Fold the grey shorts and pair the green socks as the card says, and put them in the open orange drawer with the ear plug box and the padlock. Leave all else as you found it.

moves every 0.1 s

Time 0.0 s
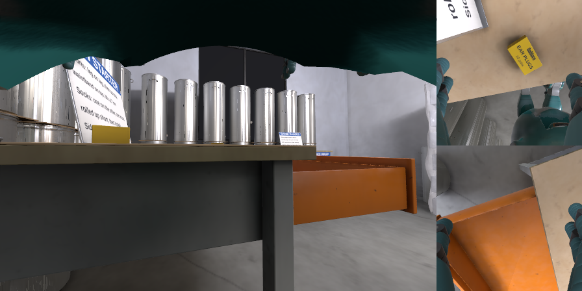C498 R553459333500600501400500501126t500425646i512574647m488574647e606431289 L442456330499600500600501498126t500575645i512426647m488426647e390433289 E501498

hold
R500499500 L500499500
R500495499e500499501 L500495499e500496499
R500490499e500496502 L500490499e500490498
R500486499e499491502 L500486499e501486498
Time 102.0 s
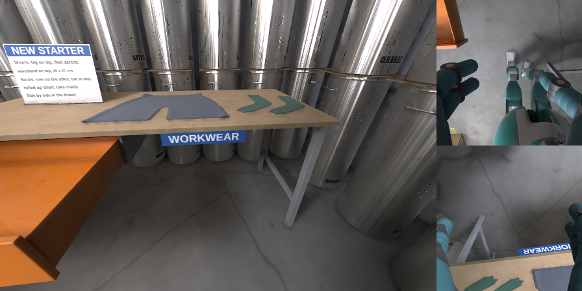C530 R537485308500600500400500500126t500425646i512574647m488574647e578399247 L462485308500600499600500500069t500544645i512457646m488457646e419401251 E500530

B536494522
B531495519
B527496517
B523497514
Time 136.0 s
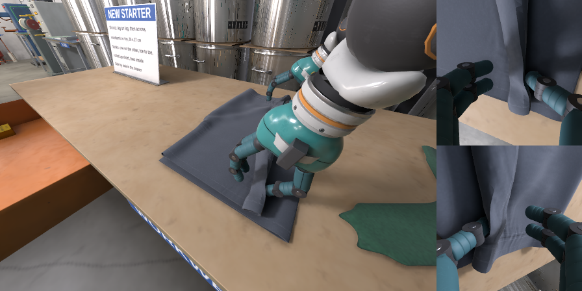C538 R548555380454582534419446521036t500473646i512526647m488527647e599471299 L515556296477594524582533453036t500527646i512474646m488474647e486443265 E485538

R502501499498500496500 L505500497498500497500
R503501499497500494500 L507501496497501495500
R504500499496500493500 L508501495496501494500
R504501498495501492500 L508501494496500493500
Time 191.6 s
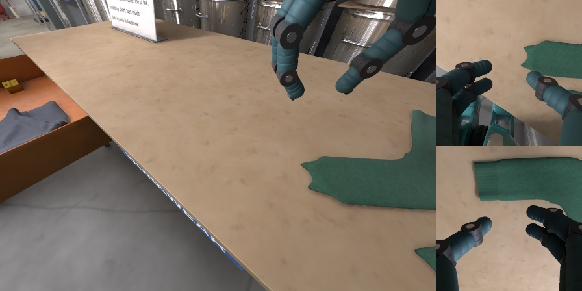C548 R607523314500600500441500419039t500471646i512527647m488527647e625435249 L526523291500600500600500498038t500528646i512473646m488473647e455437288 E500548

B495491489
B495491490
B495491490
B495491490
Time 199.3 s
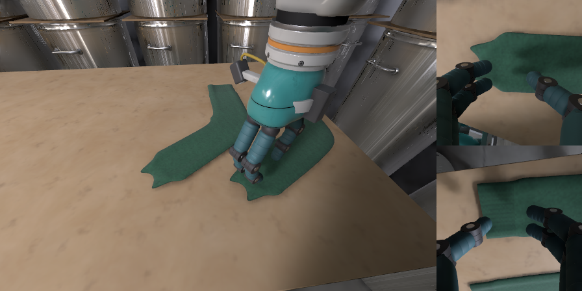C545 R550553361500600500506500400039t500471646i512527647m488527647e595445325 L518553291500600500581500559038t500528646i512473646m488473647e461458258 E458545

R500510501 L499511500
R500506501 L500507500
R500503500 L500504500
hold
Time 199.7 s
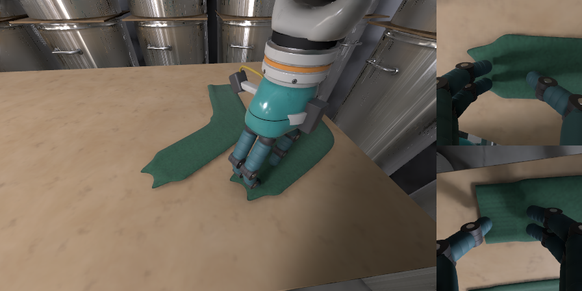C545 R550555361500600500506500400039t500471646i512527647m488527647e593446326 L518556291500600500581500559038t500528646i512473646m488473647e461460258 E458545

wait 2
R500501500
R500502500 L500501500
R500502500 L500502500
R500502500 L500503500
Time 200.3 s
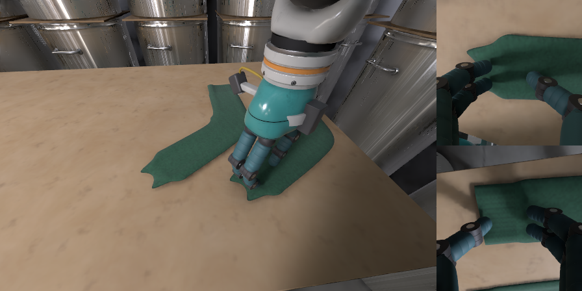C545 R550556361500600500506500400039t500471646i512527647m488527647e593447326 L518556291500600500581500559038t500528646i512473646m488473647e462461258 E458545

R500503500
R500503500 L500502501
R500503500 L500503501
R500503500 L500503500
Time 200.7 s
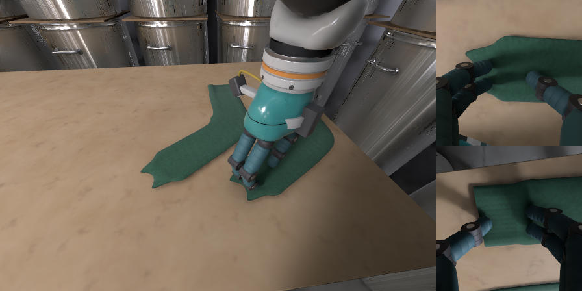C545 R550557361500600500506500400039t500471646i512527647m488527647e593447327 L518558291500600500581500559038t500528646i512473646m488473647e462462258 E458545

R500502500 L500502500
R500502500 L500502500
R500503500
Rt500501500 L500502500
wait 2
Rt500505500i500495500m500495500 L501502500t500494500i500504501m500505500
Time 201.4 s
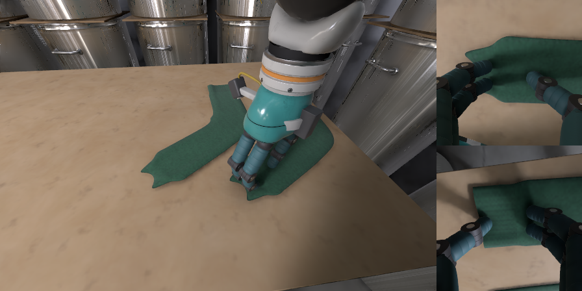C545 R550557361500600500506500400038t500472645i512527647m488527647e592447327 L517558291500600500581500559038t500528646i512473646m488473647e462462258 E458545

R500502498 L502502501
R500502497t500505500i500495500m500495500 L502502502i500505500m500505500
R500502497t500505500i500495500m500495500 L503502502t500494500i500505500m500505500
R500502498t500505500i500495500m500495500 L503502501t500494500i500505500m500505500
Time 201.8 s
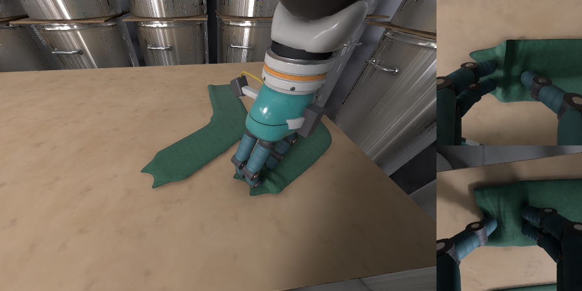C545 R550557360500600500506500400026t500478645i512521647m488521647e593447327 L518558292500600500581500559025t500521646i512478647m488479647e463462258 E458545

R501502498t500505500i500495500m500495500 L503502501t500495500i500505500m500505500
R501502497t500505500i500495500m500495500 L502502502t500494500i500505500m500505500
R501502497t500505500i500495500m500495500 L502502502t500494500i500505500m500505500
R501502497t500504500i500495500m500495500 L502502501t500495500i500505500m500505500
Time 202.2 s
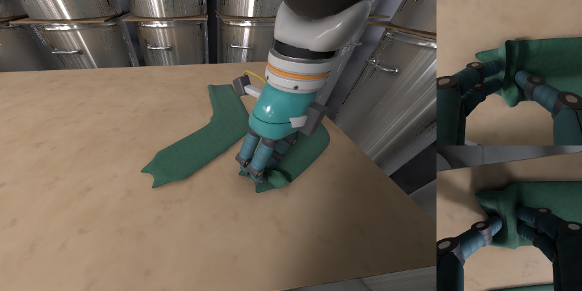C545 R550557359500600500506500400015t500484645i512516647m488515647e593447326 L519558292500600500581500559013t500515646i512484646m488485647e464463258 E458545

R501502497t500504500i500495500m500495500 L502502501t500494500i500505500m500505500
R501502497t500504500i500495500m500495500 L502502501t500494500i500505500m500505500
R501503497t500504500i500495500m500495500 L502503501t500494500i500505500m500505500
R501502497t500504500i500495500m500495500 L502503501t500494500i500505500m500505500
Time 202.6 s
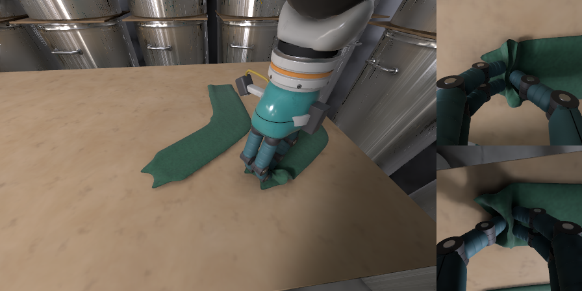C545 R550558358500600500506500400005t500488645i512510646m488510646e594447326 L520558293501600500581499559002t500509646i512489647m488490647e465463258 E458545

R501502497t500504500i500495500m500495500 L502502501t500494500i500505500m500505500
Rt500504500i500495500m500495500 L502503501500500501500t500499500i500505500m500505500
R501503499t500504500i500495500m500495500 Lt500500499i500506499m500506499
Rt500505500i500495500m500495500 L500503500i500507499m500507499
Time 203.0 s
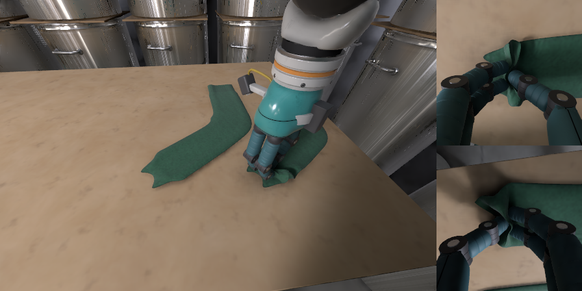C545 R550557357500600500506500400000t500491646i512506647m488506647e594447326 L521558294500600500581500559000t500508646i512492647m488493647e466463259 E458545

R501503500t500501500i500494500m500494500 Li500507499m500507499
Rt500502499i500498499m500498499 L500502500i500507499
R501503500t500514494i500489495m500489495 Lt500493497i500505497m500505497
Rt500524487i500482490m500481490 Lt500482491i500513493m500513493
Rt500531481i500476486m500476486 Lt500472484i500521488m500521488
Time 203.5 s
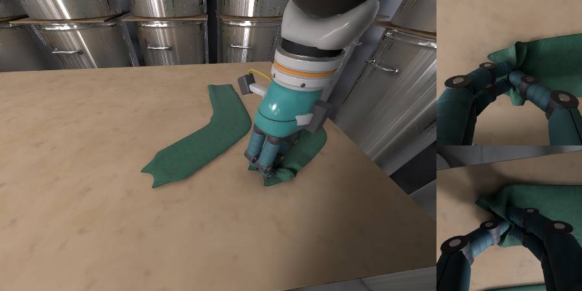C545 R550557357500600500506500400000t500492646i512504647m488504647e594447326 L521558293500600500581500559000t500508646i512496647m488496647e466463258 E458545

Lt500470481i500523487m500523487
R501502500i500477487
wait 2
R501498500 L500498500
R501494499 L500494500
R500490499e508499495 L500489501
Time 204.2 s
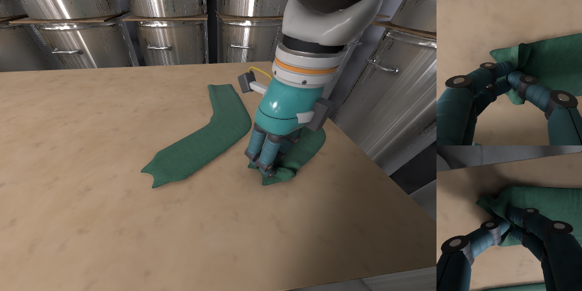C545 R550556357500600500506500400000t500493645i512504647m488504647e595446325 L521557293500600500581500559000t500507645i512496646m488496646e465462258 E458545

R500486500e510499494 L501486501
R500485500 L501485500
R499485499 L500485500
R500485499 L500484501
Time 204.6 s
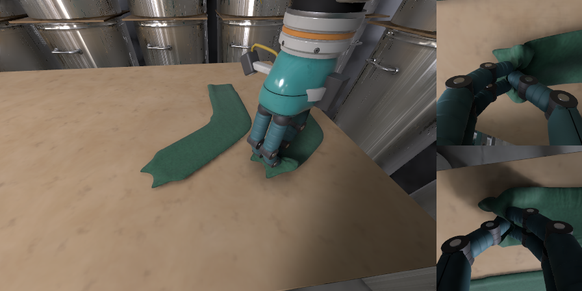C545 R550549357500600500506500400000t500493645i512504647m488504647e599445322 L521550294500600500581500559000t500507645i512496646m488496646e464458258 E458545

R500485500499500500500 L501485500
R500485499 L500485500
R499485499 L500485501
R499485500 L500485501
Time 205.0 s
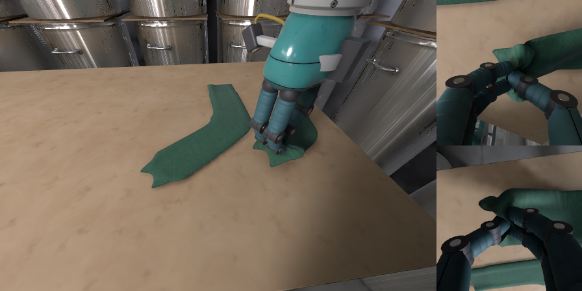C545 R550543356500600499506499400000t500493645i512504647m488504647e602444320 L521543294500600501581500559000t500507645i512496646m488496646e463454258 E458545

R500486500 L501485500
R500489499 L500489500
R500493499 L500493501
R500497500 L500496501
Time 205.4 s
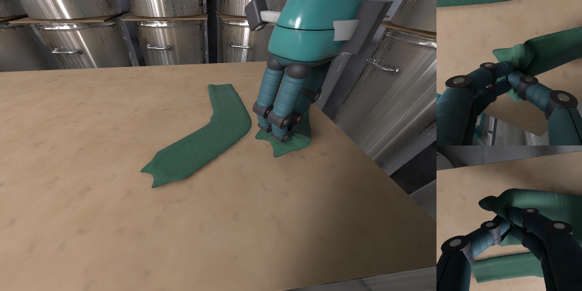C545 R550538356500600499506499400000t500493645i512504647m488504647e604443318 L521538294500600500581500559000t500507645i512496646m488496646e463451258 E458545

hold
R500500500
hold
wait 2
R495500501 L496500500
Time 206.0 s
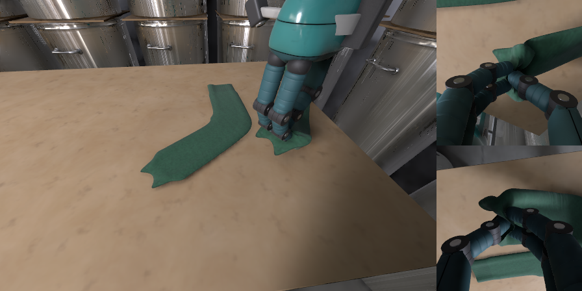C545 R550537356500600499506499400000t500493645i512504647m488504647e604443318 L521538294500600500581500559000t500507645i512496646m488496646e463451258 E458545

R489500502500499500500 L490500500499499499500
R483500503 L485500501499498499500
R479500503500498500500 L482501501500498500500
R478500503 L480500501500498500500
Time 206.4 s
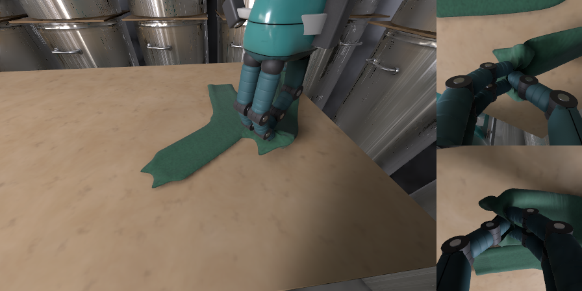C545 R542537357500600499508499400000t500493645i512504647m488504647e599443322 L514538294500600500579500561000t500507645i512496646m488496646e458450257 E458545

R478500503500498500500 L480500501500498500500
R478500503500498500500 L480500501500498500500
R478500504501498500500 L480500501500498500500
R478500504e480497509 L480500501500498500500
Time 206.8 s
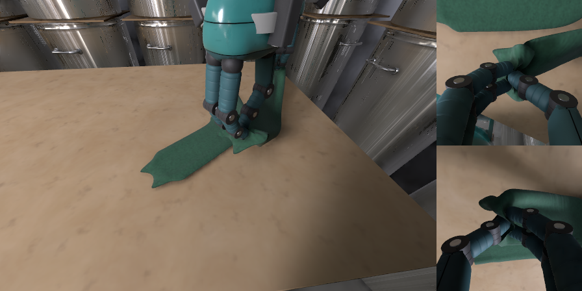C545 R532537359500600500511500401000t500493645i512504647m488504647e591443326 L506538295501600500577500563000t500507645i512496646m488496646e450449255 E458545

R478500503500498500500 L481500501500498500500
R477500503500498500500 L481500501500498500500
R478501503500498500500 L480501501499498500500
R479500504 L481503502499498500500
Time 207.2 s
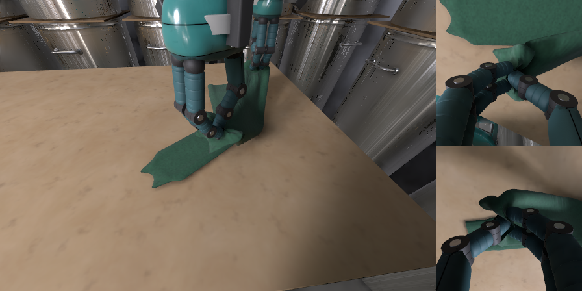C545 R522537360500600500514500401000t500493645i512504647m488504647e582443330 L497538296501600499575500566000t500507645i512496646m488496646e444449253 E458545

R479501504500498500500 L483505502500498500500
R480505504 L485508503500498501500
R482508504500499500500t500528482 L486510503
R485512504501499500500 L488513503500499500500
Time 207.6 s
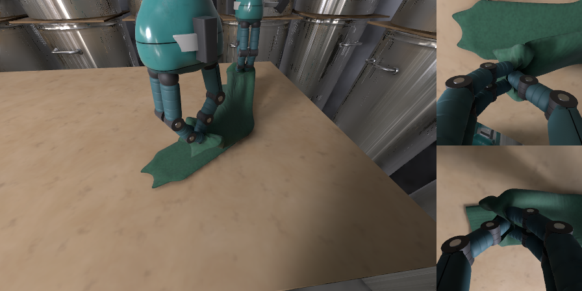C545 R514540362500600500516500401000t500493645i512504647m488504647e574445333 L490542297500600499574500567000t500507645i512496646m488496646e440451252 E458545

R486515504 L489515504
R487517504500499500500 L489516504
R487518505 L489516503
R488519505 L489516504500499500500
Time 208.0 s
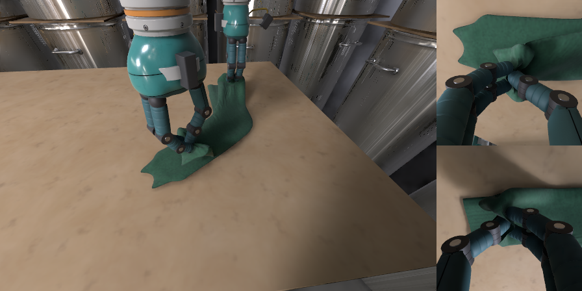C545 R508548364501600500517500401000t500493645i512504647m488504647e566449335 L486549298501600499573500568000t500507645i512496646m488496646e438456252 E458545

R489517504 L490515504
R491513503 L492513502
R493509502 L495509501
R497505501 L497504501
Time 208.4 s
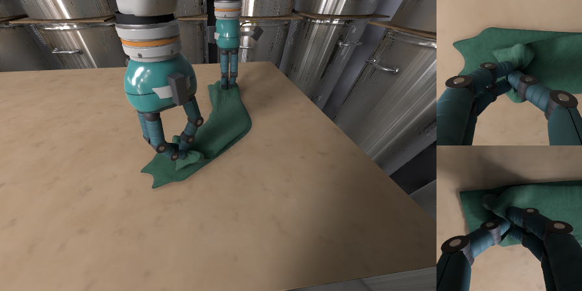C545 R504553365501600500517500401000t500493645i512504647m488504647e561453336 L483554299501600499573500568000t500507645i512496646m488496646e437460252 E458545

hold
hold
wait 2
R499503501500499500500 L500502500501500500500
R498505501 L499505501
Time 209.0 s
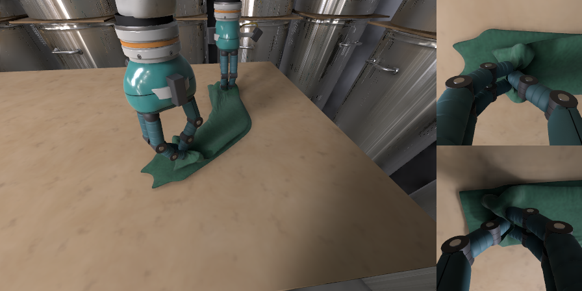C545 R504554365500600500517500401000t500493645i512504647m488504647e560454337 L482554299501600500573500568000t500507645i512496646m488496646e437460252 E458545

R498506500 L499506501
R499505501500500501500 L499506501500500501500
hold
R500501500
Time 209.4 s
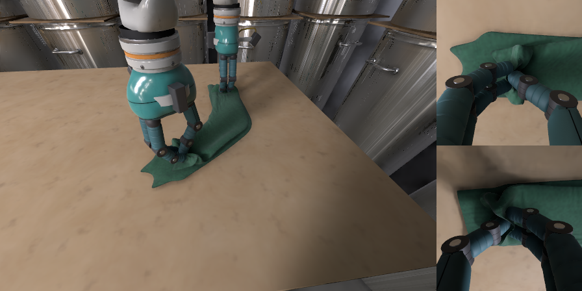C545 R504556365500600500518500402000t500493645i512504647m488504647e560455337 L482556300500600500573500568000t500507645i512496646m488496646e437461252 E458545

hold
hold
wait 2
R500501500 L500501500
hold
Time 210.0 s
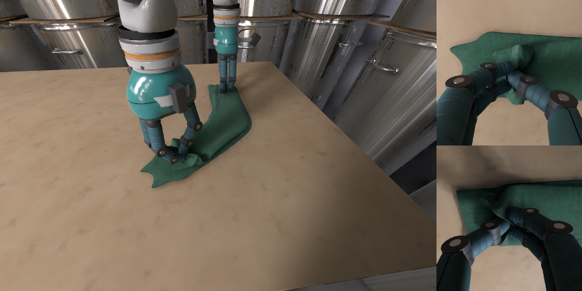C545 R504556365500600500518500402000t500493645i512504647m488504647e560455337 L482556300500600500573500568000t500507645i512496646m488496646e437461252 E458545

R500501500
R500501500 L500501500
R500502500
L500501500
L500501500
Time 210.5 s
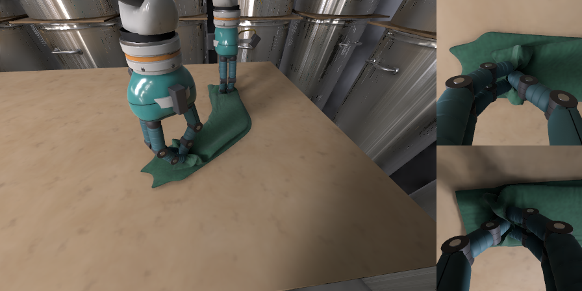C545 R504556365500600500518500402000t500493645i512504647m488504647e559456337 L482557300500600500573500568000t500507645i512496646m488496646e437462252 E458545

hold
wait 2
R500501501t500524485i500481489m500481489 L499500500t500476485i500518490m500519490
R500501502t500507494i500497496m500497496 L498500499t500493494i500502496m500502496
R499500503t500486499i500517499m500517499 L498500498t500514500i500483500m500483500
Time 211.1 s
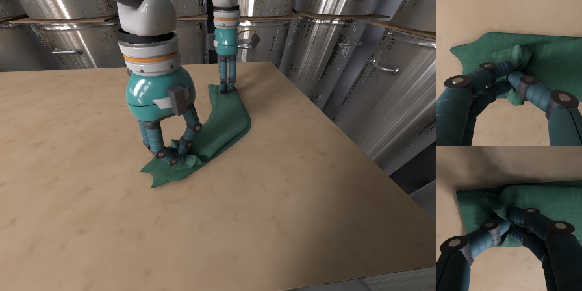C545 R504556366500600500518500402000t500492644i512506646m488505646e559456337 L482557299500600500573500568000t500508644i512495645m488495646e437462252 E458545

R499500503t500478500i500522500m500522500 L498501498t500521501i500478501m500478501
R499500503t500476502i500524501m500524501 L497500498t500524501i500476501m500476501
R499500503t500487501i500513501m500513501 L497500498t500513500i500487500m500487500
R499500503t500496500 L498500498t500504500i500495500
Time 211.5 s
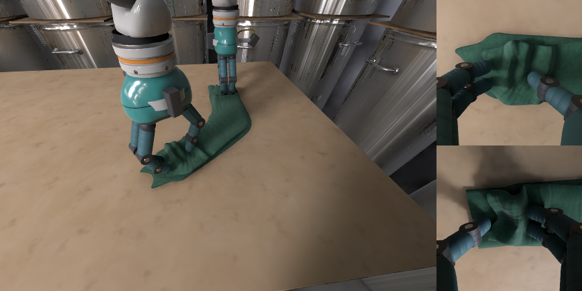C545 R503556367500600500517500402041t500470645i512528646m488528647e559457337 L480557299500600500573500568041t500530645i512472646m488472646e436461252 E458545

R500500503t500501500i500501500m500501500 L498500498m500499500
R500501503 L498500498t500498500i500502500m500502500
R500501503 L498501498t500494499i500505499m500505499
R499501503 L498501498t500491498i500508499m500508499
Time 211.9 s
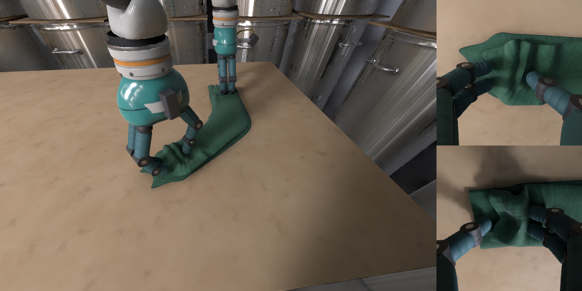C545 R503557368500600500518500402040t500471645i512529646m488528647e558457337 L480557298500600500573500568034t500527645i512475646m488475646e435461251 E458545

R499501504 L497501498t500494498i500505499m500506499
R500501503i500499500 L497501498t500497500i500503500
R500501503m500499500 L498501498m500501500
R500502503 L499501498t500501501m500500501
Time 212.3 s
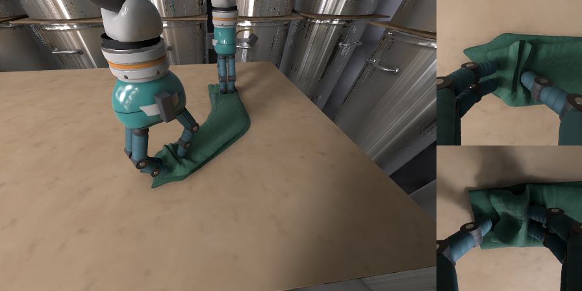C545 R503557370499600500518500402040t500471645i512529646m488529647e557458337 L479557297500600500573500568026t500523644i512479646m488479645e434461251 E458545

hold
R500501500 L500501500
R500501500
L500501500t500501501i500499501
Ri500499501
hold
R500500502 L499500500
R499499503m500498500 L498499499500501500500
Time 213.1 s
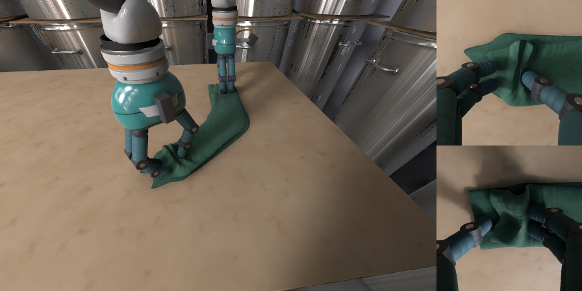C545 R503557370500600500517500402040t500471645i512528647m488528647e557458337 L478557297500600500573500568027t500524645i512478646m488480646e434461251 E458545

R499498505 L496498497
R498498508 L494498495
R498499510m500500501 L493499494
R498500511500500499500i500500499m500501500 L493500493i500501500
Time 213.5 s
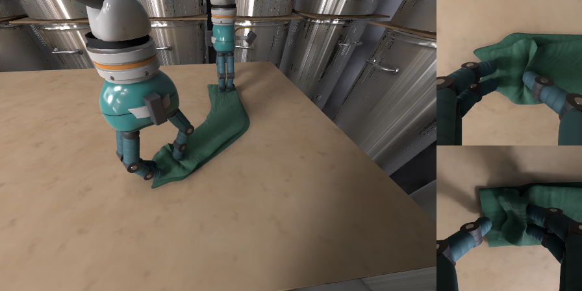C545 R502556373500600500518500402039t500471645i512528647m488527647e556459337 L476557295500600500574500568028t500524646i512478647m488479646e431459249 E458545

R498500511 L493500493
R498501510 L493500494
R499501510 L493500494t500505500i500493500m500493500
R499500511 L492501493t500506500
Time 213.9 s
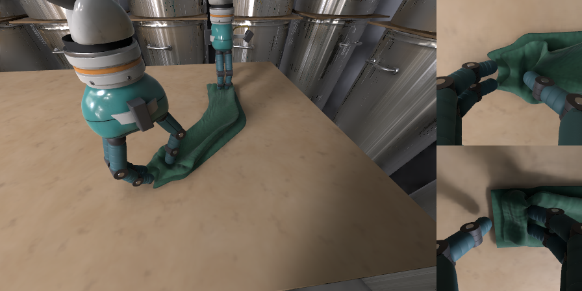C545 R501556377500600500518500402040t500471645i512529647m488529647e553461337 L473557292500600500574500568031t500526646i512478647m488478646e428458247 E458545

R498498510 L493501493
R498495508 L493500494t500502499
R499492506i500499500 L494497495
R499491504 L495494495
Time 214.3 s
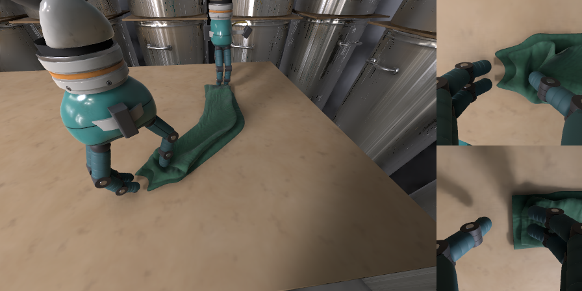C545 R501554381501600500518500402040t500471645i512528646m488528647e551462337 L470556289500600500574500568042t500531645i512472647m488473646e425457245 E458545

R500491502 L496493496t500498500
R502491499 L497492497
R503492496 L498492498
R504493494 L500491501
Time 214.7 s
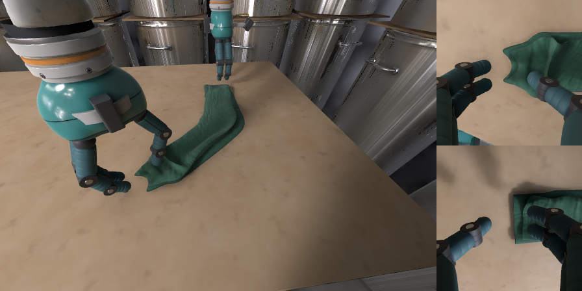C545 R501550381500600500517500402040t500471645i512528646m488528647e553459337 L469553288500600500574500568040t500530645i512472647m488472646e423454244 E458545

R503492494 L503492502
R503491495 L504492503
R503492494 L504492503
R504493494 L504492504
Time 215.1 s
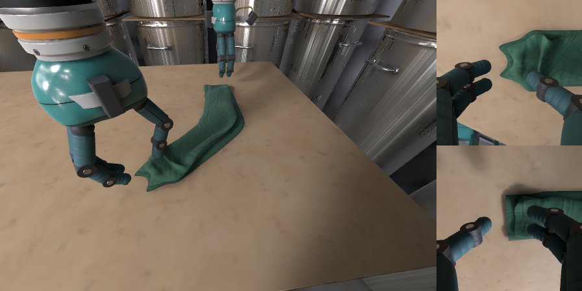C545 R503547378500600500518500402040t500471645i512528646m488528647e556456337 L470549289500600500574500568040t500529645i512472647m488472646e424452244 E458545

R504492494 L504492504
R504492494 L504492504
R503492494 L504492504
R503492494 L504492503
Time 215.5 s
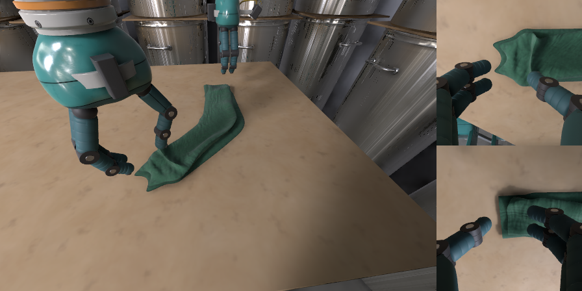C545 R504543376500600500517500402040t500471645i512528646m488528647e560453336 L472546290500600500574500568040t500529645i512472647m488472646e425451245 E458545

R504492495 L504492503
R503492494 L504492504
R503493495 L504493503
R502495497 L503495502
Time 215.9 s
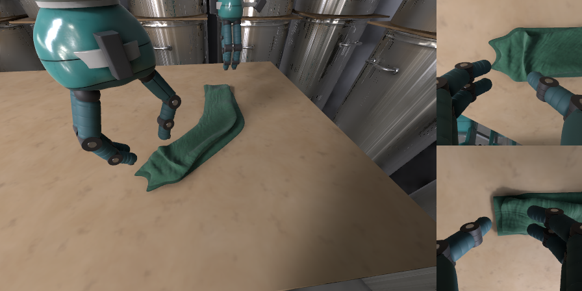C545 R506540373500600500517500402040t500471645i512528646m488528647e563450336 L474542292500600500574500568040t500529645i512472647m488472646e426449245 E458545

R501497498 L501497501
L500499501
hold
hold
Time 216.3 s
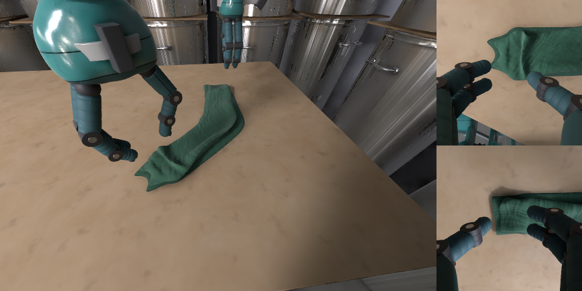C545 R506539373500600500517500402040t500471645i512528646m488528647e563450336 L474541292500600500574500568040t500529645i512472647m488472646e427449245 E458545

L502504502500499500500
L503507504
L504511507500498500500
L504513508500497500500
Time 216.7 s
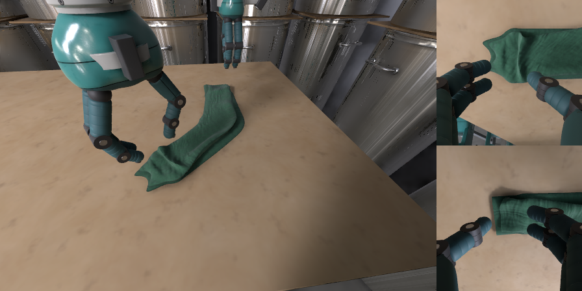C545 R506539373500600500517500402040t500471645i512528646m488528647e563450336 L475544294500600500572500569040t500529645i512472647m488472646e428451247 E458545

L505515507500497500500
L504515506500497500500
L503516504
L501516502
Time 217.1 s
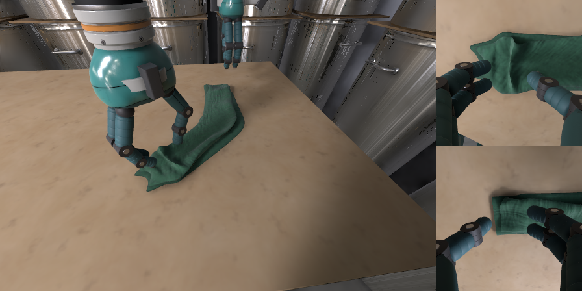C545 R506539373501600500517500402040t500471645i512528646m488528647e563450336 L477551297500600500570500572040t500529645i512472647m488472646e432457249 E458545

L500514501
L500510500
hold
L500501500
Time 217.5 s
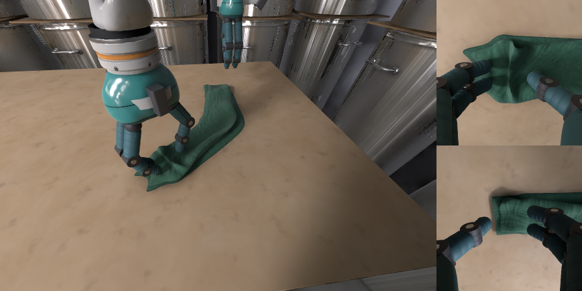C545 R506539373500600500517500402040t500471645i512528646m488528647e563450336 L477555297500600500570500572040t500529645i512472647m488472646e432460250 E458545

hold
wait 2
L500501500
L500502500
L500503500
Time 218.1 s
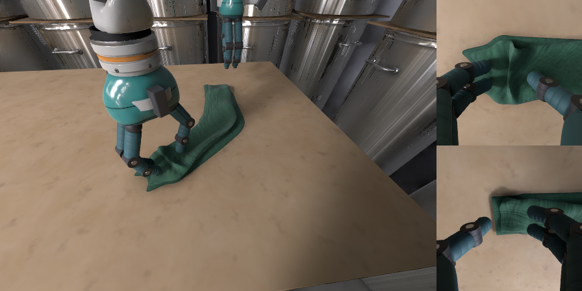C545 R506539373500600500517500402040t500471645i512528646m488528647e563450336 L477556297500600500570500572040t500529645i512472647m488472646e432460250 E458545

L500503500
L500503500
L500502500
L500502500
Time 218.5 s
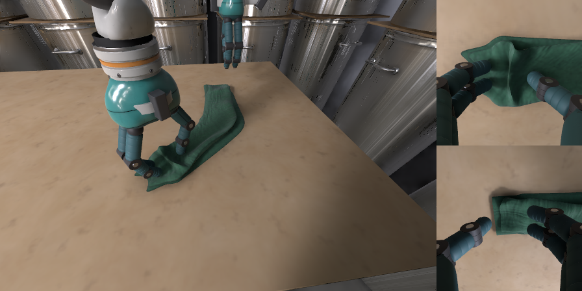C545 R506539373500600500517500402040t500471645i512528646m488528647e563450336 L477557297500600500570500572040t500529645i512472647m488472646e433461250 E458545

L500503500
L500503500
L500503500
Lm500499501
R500500500 Lt500500501
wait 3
Lt500495500i500504500m500504500
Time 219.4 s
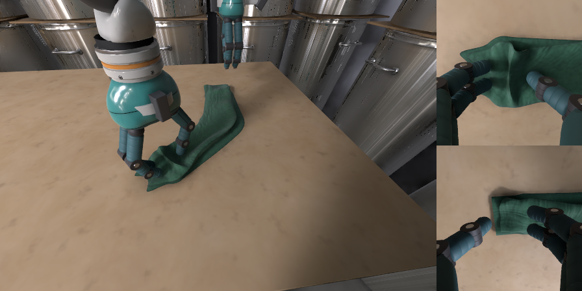C545 R506539373501600500517500402040t500471645i512528646m488528647e563450336 L477557297500600500570500572039t500529646i512472646m488472646e433461250 E458545

L500502500m500505500
L501502501t500494500i500505500
L502502502t500494500i500504500m500505500
L502502502t500494500i500504500m500504500
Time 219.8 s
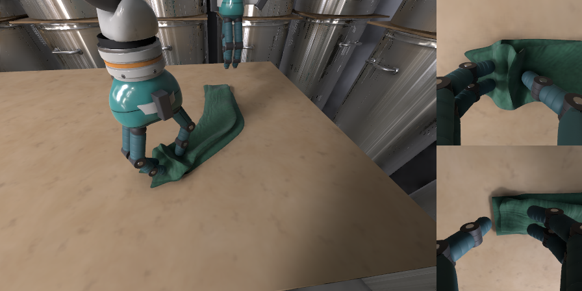C545 R506539373501600500517500402040t500471645i512528646m488528647e563450336 L478557298500600500570500572028t500523646i512477646m488478646e433461250 E458545

R500500500 L502502502t500494499i500504500m500504500
Lt500494499i500504500m500504500
L501502501t500495500i500504500m500504500
L502502502t500496500i500504500m500504500
